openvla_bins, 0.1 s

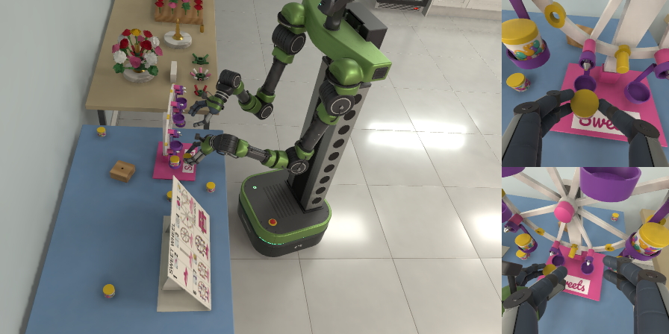R -251 -217 1896, -81 50 30, -30 -80 53, 51, tips 0 -35 146, 12 33 146, -12 34 147. L -282 -47 1922, -82 45 37, -9 -72 69, 31, tips 0 24 145, 12 -24 146, -12 -24 146. Base. Camera 1495, 13 -68 -73

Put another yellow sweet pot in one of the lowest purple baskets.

128 128 128 128 128 128 105 128 128 128 128 128 128 128 128 128 126 128 127 126 127 128 32 128 128 128 128 128 128 128 128 128 128 128 128
